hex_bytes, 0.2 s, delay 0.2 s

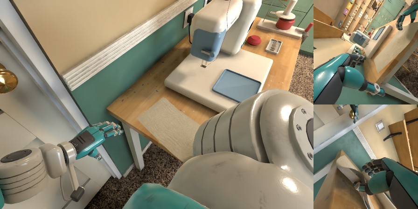R 148 461 169, -53 66 53, -46 -75 47, 30, tips 10 11 82, 14 51 82, 3 51 82, -8 51 80, -18 53 72. L -110 354 159, 26 91 31, -60 41 -69, 63, tips 10 8 81, 14 -69 82, 3 -69 83, -8 -70 80, -19 -69 68. Head -55 52. Camera 1253, 0 79 61, 100 0 0

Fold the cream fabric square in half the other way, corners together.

8007F27FA800800800BDD80182080B8007EA8008007E28008007CD8007FF7CF800800800800800800800000800800800800800800800800800800800800800800800800800
